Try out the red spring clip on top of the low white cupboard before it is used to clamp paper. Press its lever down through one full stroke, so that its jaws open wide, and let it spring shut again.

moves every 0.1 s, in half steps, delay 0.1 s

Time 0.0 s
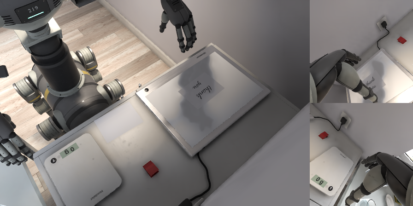C559 R423628298500600500562500421081t513490603i518589604m503590605r489590602l476588586e340620294 L518612368500600500438500579081t513510603i518411604m503410605r489410602l476412586e526608452

hold
Lt506497501i500497499m500499500
Lt531478501i501492497m500492499r500497499
Lt549452489i503479488m500478494r499490496l498496498
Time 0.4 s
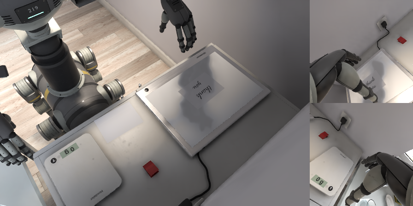C559 R423628298500600500562500421081t513490603i518589604m503590605r489590602l476588586e340620294 L518612368500600500438500579081t516509604i518410604m503410605r489410602l476412586e526608452

Lt543430472i504474481m500472489r497477487l495492494
Lt510425460i504477481m500475486r496474483l492487488
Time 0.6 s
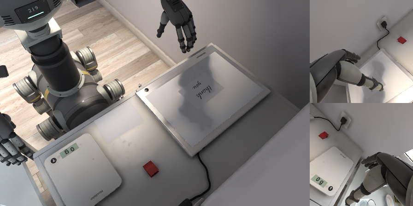C559 R423628298500600500562500421081t513490603i518589604m503590605r489590602l476588586e340620294 L518612368500600500438500579072t553481601i519398598m503396603r489403600l476411585e526608452

Lt488446469m500482486r497483488l492488488
Li501496496m500492493r499492493l495494494
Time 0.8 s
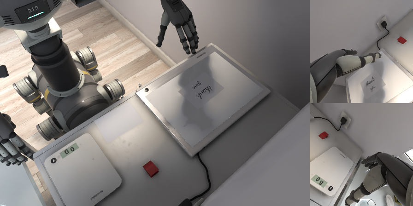C559 R423628298500600500562500421081t513490603i518589604m503590605r489590602l476588586e340620294 L518612368500600500438500579046t567443581i521386589m503382595r487389591l472406582e526608452

Li501498498m500499499r499497497l497497497
Lt495501504i501505505m500522514r500508507l499501501
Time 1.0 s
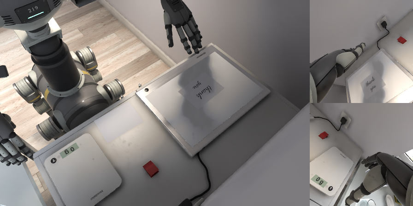C559 R423628298500600500562500421081t513490603i518589604m503590605r489590602l476588586e340620294 L518612368500600500438500579025t552416565i522383586m503374588r486382585l468401577e526608452

Lt492509511i502515512m501569511r502545517l502521511
Lt486515514i501522515m501588477r505581497l510557505
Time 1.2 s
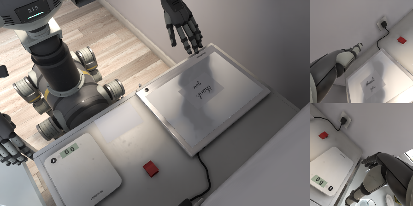C559 R423628298500600500562500421081t513490603i518589604m503590605r489590602l476588586e340620294 L518612368500600500438500579018t549417567i523385588m503387598r485386589l467401577e526608452

Lt481514510i501518511m501566454r506575461l513566477
Lt484510505i500511505r499542449l510545461
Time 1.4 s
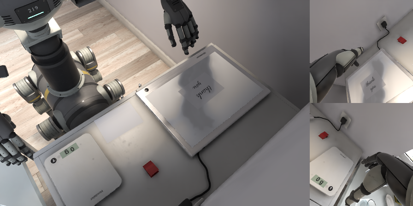C559 R423628298500600500562500421081t513490603i518589604m503590605r489590602l476588586e340620294 L518612368500600500438500579000t540426577i524400599m504456588r494445596l475440588e526608452

Lt492505501i500505502r499510467l506514467
Lt497502499m500500494r501500488l503499484
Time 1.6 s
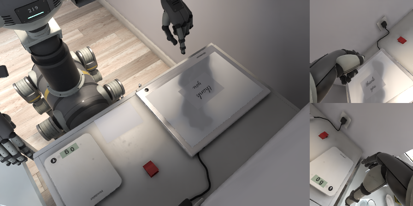C559 R423628298500600500562500421081t513490603i518589604m503590605r489590602l476588586e340620294 L518612368500600500438500579000t529432579i524406601m504467560r490469556l480470556e526608452

Lt500502501m500499495
L497504488t500502501l500499497
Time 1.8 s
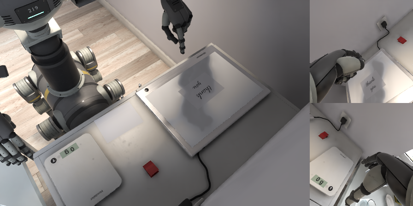C559 R423628298500600500562500421081t513490603i518589604m503590605r489590602l476588586e340620294 L518612368500600500438500579000t527433579i524407602m504467557r491469551l482469548e526608452

L491512469502500501500t500502501r501500499
L485524448t500501500l500500499
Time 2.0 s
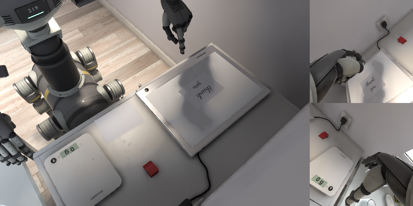C559 R423628298500600500562500421081t513490603i518589604m503590605r489590602l476588586e340620294 L518613367500600500438500579000t528434580i524407602m504466554r491469550l481468547e527610447

L479532432502500501500e511518427
L477536424503500504500e506512423
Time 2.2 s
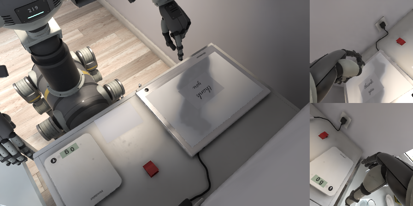C559 R423628298500600500562500421081t513490603i518589604m503590605r489590602l476588586e340620294 L516616360499600501438499579000t528434580i524407602m504466554r492469550l481468546e528613440

L474540416503500504500e501520414
L473546414
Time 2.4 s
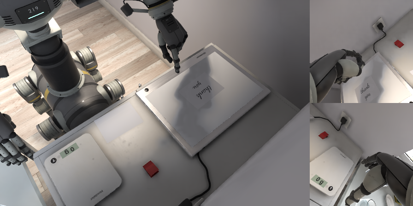C559 R423628298500600500562500421081t513490603i518589604m503590605r489590602l476588586e340620294 L513620352498600502438497579000t528434579i524407602m504466554r492469550l482468546e528615430

L475550414504500502500
L476552417
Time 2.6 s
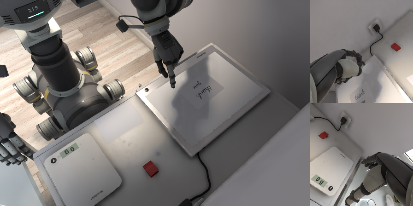C559 R423628298500600500562500421081t513490603i518589604m503590605r489590602l476588586e340620294 L510625342497600504438496579000t528434579i524407602m504466554r492469550l482468546e527618421

L475554419502500501500
L476558422503500504500
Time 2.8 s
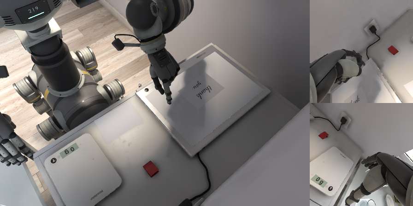C559 R423628298500600500562500421081t513490603i518589604m503590605r489590602l476588586e340620294 L507631333497600505438494578000t528434579i524407602m504466554r492469550l482468546e525621412

L477564424503500504500
L477568429
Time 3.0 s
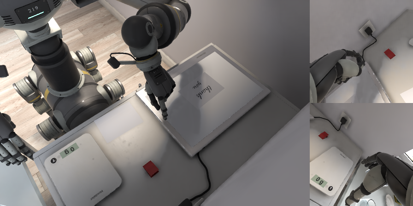C559 R423628298500600500562500421081t513490603i518589604m503590605r489590602l476588586e340620294 L505637325495600506438492578000t528434579i524407602m504466554r492469550l482468546e522625406

L478572434502500501500
L483574443503500504500
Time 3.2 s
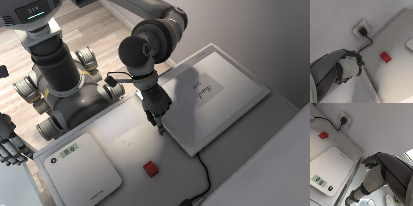C559 R423628298500600500562500421081t513490603i518589604m503590605r489590602l476588586e340620294 L502645317495600507438491578000t528434579i524408602m504466554r492469550l482468546e519628400

L487572454e475522473
L490564466502500501500
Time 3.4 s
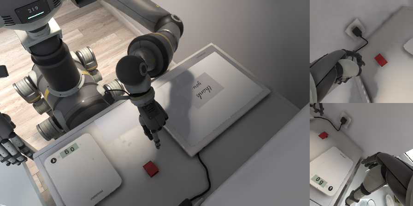C559 R423628298500600500562500421081t513490603i518589604m503590605r489590602l476588586e340620294 L500653311493599509438489578000t528434579i524408602m504466554r492469550l482468546e516631397

L493552479
L496534489
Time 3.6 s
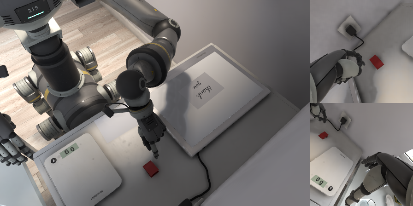C559 R423628298500600500562500421081t513490603i518589604m503590605r489590602l476588586e340620295 L499659308493599510439488578000t528434579i524408602m504466554r492469550l482468546e514633395

L500514496
hold
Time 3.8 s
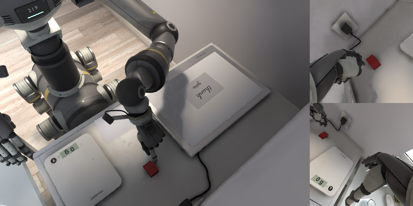C559 R423628298500600500562500421081t513490603i518589604m503590605r489590602l476588586e340620295 L499662307493599510438488578000t528434579i524408602m504466554r492469550l482468546e513633395

hold
L498502499
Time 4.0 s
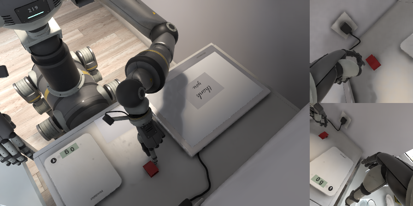C559 R423628298500600500562500421081t513490603i518589604m503590605r489590602l476588586e340620295 L499662307493599509438488578000t528434579i524408602m504466554r492469550l482468546e513633395

L495510496
L493520492
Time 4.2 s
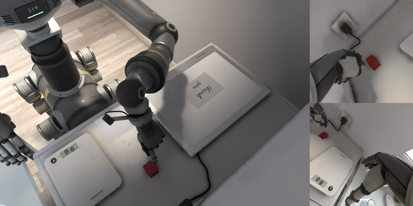C559 R423628298500600500562500421081t513490603i518589604m503590605r489590602l476588586e340620295 L499663307493599509438488578000t528434579i524408602m504466554r492469550l482468546e513634395

L495528493
L495532496
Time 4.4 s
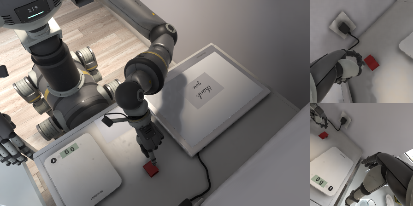C559 R423628298500600500562500421081t513490603i518589604m503590605r489590602l476588586e340620295 L498665306493599509439488578000t528434579i524408602m504466554r492469550l482468546e512635395

L496530498
L496528498
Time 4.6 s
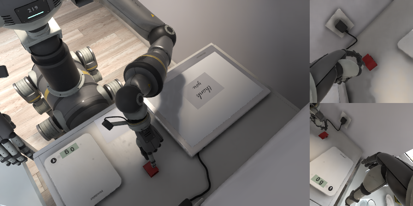C559 R423628298500600500562500421081t513490603i518589604m503590605r489590602l476588586e340620295 L498669306493599509439488578000t528434579i524408602m504466554r492469550l482468546e511637395

L501524498
L501520498
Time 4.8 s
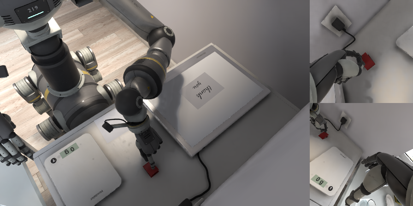C559 R423628298500600500562500421081t513490603i518589604m503590605r489590602l476588586e340620295 L497672306493599509438488578000t528434579i524408602m504466554r492469550l482468546e510638395

L500518500
L500516500
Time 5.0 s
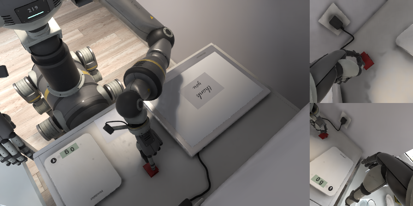C559 R423628298500600500562500421081t513490603i518589604m503590605r489590602l476588586e340620295 L498674305493599509439488578000t528434579i524407602m504466554r492469550l482468546e510638395

L500520500
L500522500
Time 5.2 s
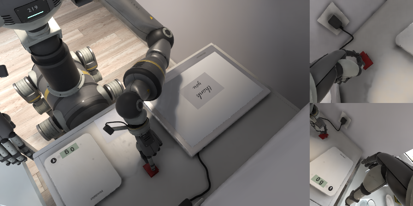C559 R422628298500600500562500421081t513490603i518589604m503590605r489590602l476588586e340620295 L498675305493599508438489578000t528434579i524406601m504466554r492469550l482468546e510639396

L500520500i501503501
L501518503
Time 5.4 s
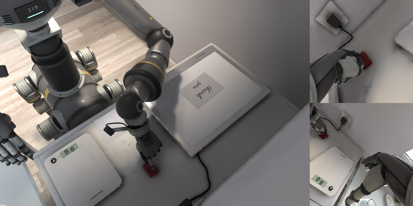C559 R423628298500600500562500421081t513490603i518589604m503590605r489590602l476588586e340620295 L498676305494599508438490578000t528434579i523405601m504466554r492469550l482468546e510640396

L501518503i501504502
L499518502
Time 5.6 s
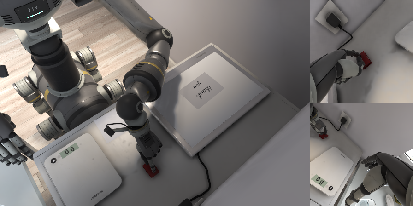C559 R422628298500600500562500421081t513490603i518589604m503590605r489590602l476588586e340620295 L498677305494600507438490578000t528434579i524405600m504466554r492469550l482468546e509640396

L499518502i501505502
L499518502i501506502
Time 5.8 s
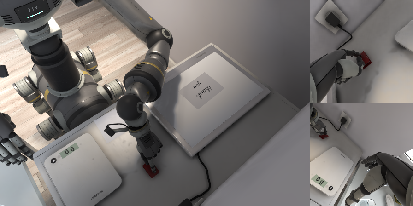C559 R422628298500600500562500421081t513490603i518589604m503590605r489590602l476588586e340620295 L498677305494600507438491578000t528434579i524404601m504466554r492469550l482468546e509640396

hold
Li500508503
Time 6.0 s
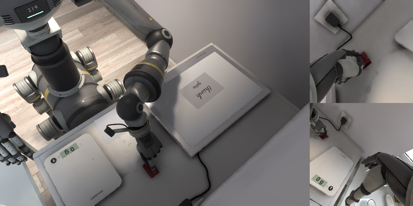C559 R422628298500600500562500421081t513490603i518589604m503590605r489590602l476588586e340620295 L498678305494600507438491578000t528434579i524404600m504466554r492469550l482468546e509640396

Li500507503
Li500508503
L498514504
L498506504i500509503e504492495
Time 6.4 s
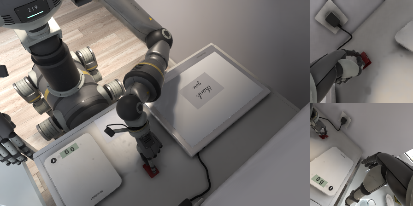C559 R422628298500600500562500421081t513490603i518589604m503590605r489590602l476588586e340620295 L498678305494600506438491578000t528434579i524405601m504466554r492469550l482468546e509640396

L498498504
L498492504i500509504
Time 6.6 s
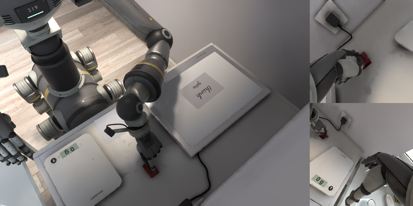C559 R423628298500600500562500421081t513490603i518589604m503590605r489590602l476588586e340620294 L498677305494600507438491578000t528434579i524406601m504466554r492469550l482468546e510639396

L497486505i500509504
L498482504i500510504
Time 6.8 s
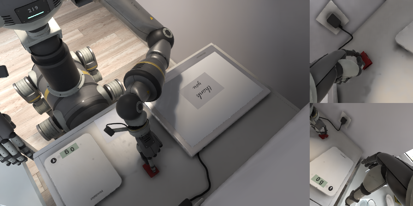C559 R423628298500600500562500421081t513490603i518589604m503590605r489590602l476588586e340620294 L498675305494600507438491578000t528434579i525406602m504466554r492469550l482468546e511639396

L499478502i500508502
L499464502i500500499
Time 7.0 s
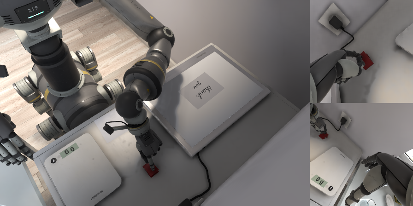C559 R423628298500600500562500421081t513490603i518589604m503590605r489590602l476588586e340620294 L498673305493599509438489578000t528434579i525414604m504466554r492469550l482468546e511638395

L496450505i500495498
L489438513i500493498
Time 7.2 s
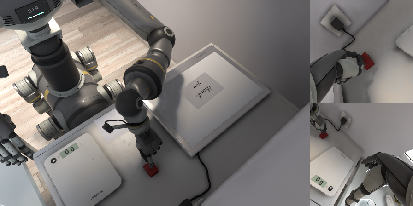C559 R423628298500600500562500421081t513490603i518589604m503590605r489590602l476588586e340620294 L497669306493599509438489578000t528434579i525414604m504466554r492469550l482468546e512636395

L482428523
L475424534e517472502
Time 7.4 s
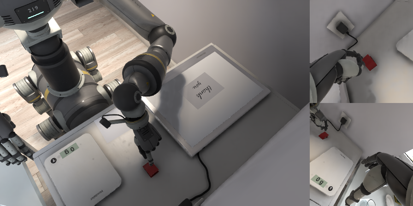C559 R423628298500600500562500421081t513490603i518589604m503590605r489590602l476588586e340620294 L496662307493599509439489578000t528434579i525409603m504466554r492469550l482468546e513634394

L466428543
L460436550
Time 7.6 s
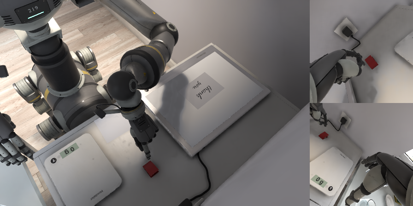C559 R423628298500600500562500421081t513490603i518589604m503590605r489590602l476588586e340620294 L493653312493599509438489578000t528434579i525408602m504466554r492469550l482468546e515631395

L460448552e514476507
L466462543e521464508
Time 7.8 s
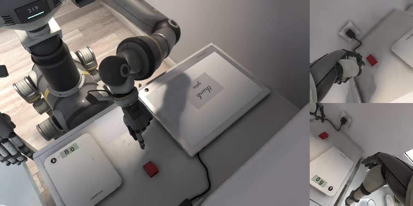C559 R423628298500600500562500421081t513490603i518589604m503590605r489590602l476588586e340620294 L488647317493599509439489578000t528434579i525408602m504466554r492469550l482468546e516628396

L475474533e519464507
L487488518e510480503
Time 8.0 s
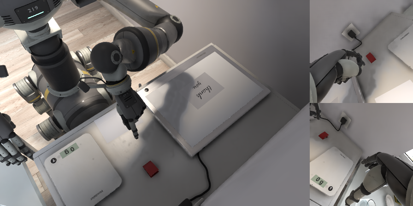C559 R423628298500600500562500421081t513490603i518589604m503590605r489590602l476588586e340620294 L485643322493599509439489578000t528434579i525408602m504466554r492469550l482468546e518624396

hold
L500502500
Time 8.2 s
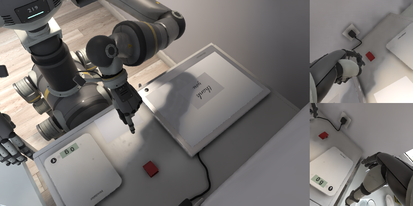C559 R423628298500600500562500421081t513490603i518589604m503590605r489590602l476588586e340620294 L484642323493599509438489578000t528434579i525408602m504466554r492469550l482468546e519624396

hold
hold
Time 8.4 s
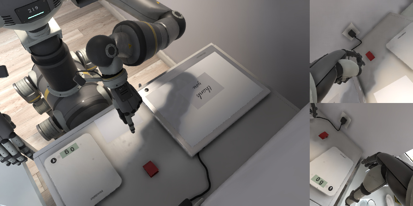C559 R423628298500600500562500421081t513490603i518589604m503590605r489590602l476588586e340620294 L484642323493599509438489578000t528434579i525408602m504466554r492469550l482468546e519624396

hold
hold
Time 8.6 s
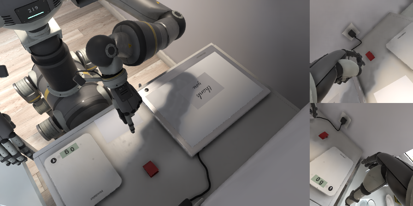C559 R423628298500600500562500421081t513490603i518589604m503590605r489590602l476588586e340620294 L484642323493599509438488578000t528434579i525408602m504466554r492469550l482468546e519624396

hold
hold
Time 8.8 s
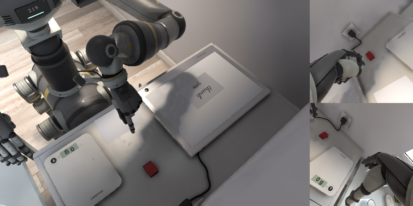C559 R423628298500600500562500421081t513490603i518589604m503590605r489590602l476588586e340620294 L484642323493599509438488578000t528434579i525408602m504466554r492469550l482468546e519624396

hold
hold
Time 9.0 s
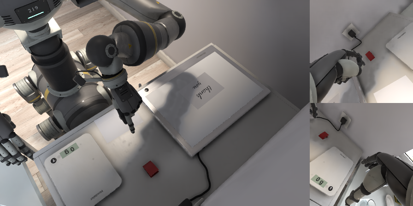C559 R423628298500600500562500421081t513490603i518589604m503590605r489590602l476588586e340620294 L484642323493599509438488578000t528434579i525408602m504466554r492469550l482468546e519624396

done
